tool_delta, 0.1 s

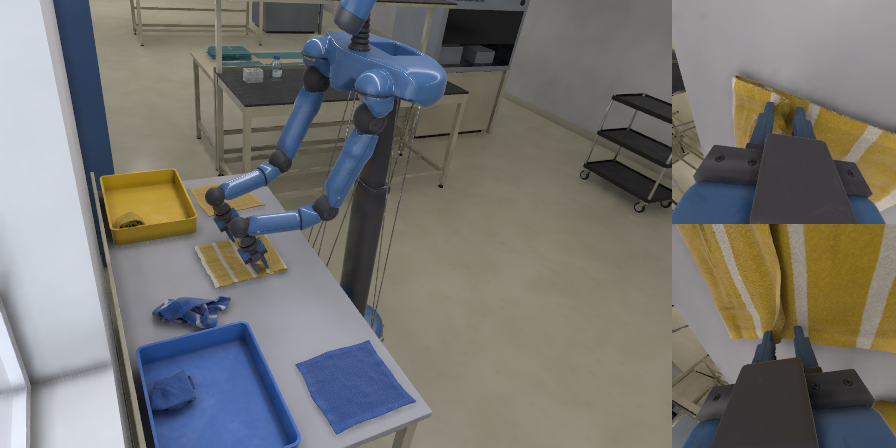R -288 1192 1703, 34 92 19, -80 39 -46, 29. L -161 1193 1510, 34 92 20, -80 39 -46, 29. Base. Camera 2045, 6 54 84, 99 -11 0

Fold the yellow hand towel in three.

R500509496492500500502 L500512495492500500501 B500500500
